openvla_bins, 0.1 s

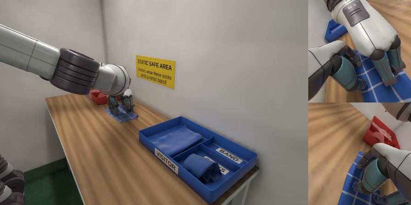R -261 55 1102, 2 92 38, -59 -30 75, 44, tips 21 26 153, 30 90 155, 5 90 154. L -193 38 1146, -4 94 34, -58 -30 76, 44, tips 21 -26 153, 30 -90 155, 5 -90 155. Base. Camera 477, 1 -93 -36

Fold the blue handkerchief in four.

128 129 127 128 128 128 95 128 128 128 128 128 128 128 128 128 128 128 128 128 128 128 94 128 128 128 128 128 128 128 128 128 128 128 128
